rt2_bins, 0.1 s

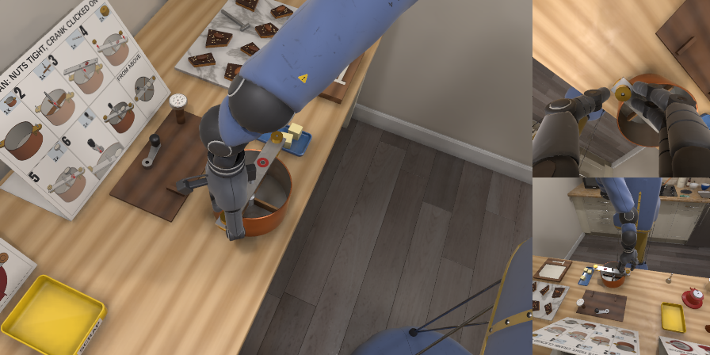R 693 107 115, -1 0 -100, 71 -70 -1, 36, tips 0 -30 177, 15 28 178, -15 28 178. Camera 467 454 901, 22 -50 -84, -86 -50 7

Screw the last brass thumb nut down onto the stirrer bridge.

0 128 128 128 129 126 154 195 128 128 128 128 128 128 128 128 128
